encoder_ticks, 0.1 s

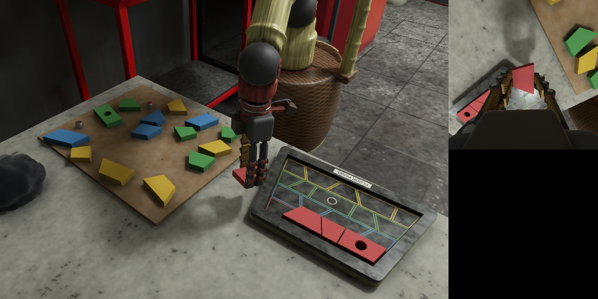R joints -24 19 29 83 0 49 54, 594 245 104, 1 0 -100, -51 -86 0, 50. Torso joints 107. Base. Camera 1138 609 709, -60 -49 -64, -65 76 2
1780,2267,2373,2992,2046,2600,2664,50,107,0,0,2048

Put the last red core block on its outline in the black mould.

1758,2273,2373,2987,2051,2597,2795,44,107,0,0,2048
